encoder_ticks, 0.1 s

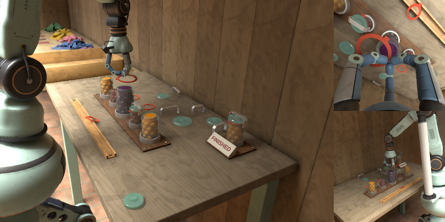R joints -24 -1 123 -10 49 -66, 316 125 173, 2 -5 -100, -11 99 -6, 6, tips 0 -12 133, 9 5 132, -8 6 132. Torso joints 216. Base. Camera -39 -840 491, 45 79 -42, 87 -49 2
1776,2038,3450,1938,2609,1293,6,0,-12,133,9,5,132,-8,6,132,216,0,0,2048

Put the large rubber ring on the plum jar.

1728,2072,3446,1932,2585,1257,0,0,-8,130,8,2,130,-7,2,130,216,0,0,2048
